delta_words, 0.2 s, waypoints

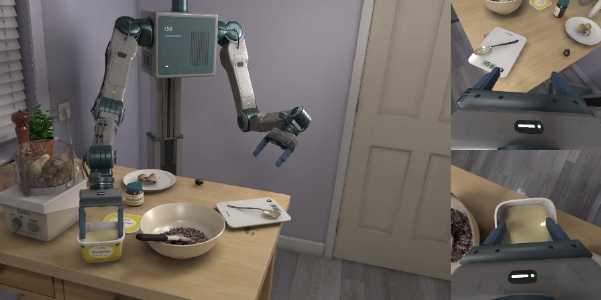R -302 619 994, 10 87 -48, -98 0 -20, 85. L 185 549 1455, -60 65 -48, -62 0 78, 110. Camera 691, 2 34 94, 100 -5 0

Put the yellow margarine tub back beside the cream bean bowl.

R right 2 down 11 tipaway 0 open 5 L up 1 away 1 tipaway 0 open 1
